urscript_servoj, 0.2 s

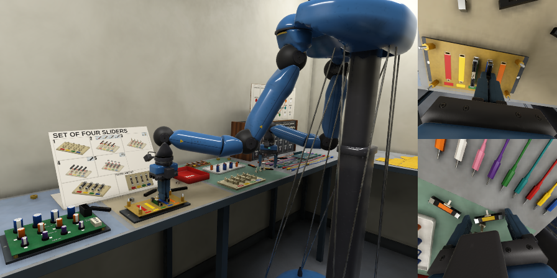R joints -16 -5 110 0 -105 68, 390 -128 26, 0 0 -100, -79 -61 0, 77. L joints 61 22 79 0 -101 119, 320 642 45, 0 0 -100, 0 -100 0, 7. Torso joints 753. Base. Camera -473 1162 408, 72 -68 -15, -68 -73 2
servoj([-0.2722, -0.0844, 1.9181, 0.0040, -1.8372, 1.1861]) # right
rq_move(46) # right
servoj([1.0608, 0.3828, 1.3783, 0.0040, -1.7598, 2.0809]) # left
rq_move(235) # left
set_torso([0.753])
set_base([0.000, 0.000, 0.0000])

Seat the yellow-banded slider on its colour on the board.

servoj([-0.2704, -0.0895, 1.8878, 0.0038, -1.8020, 1.1841]) # right
rq_move(154) # right
servoj([1.0606, 0.3832, 1.3701, 0.0038, -1.7523, 2.0783]) # left
rq_move(255) # left
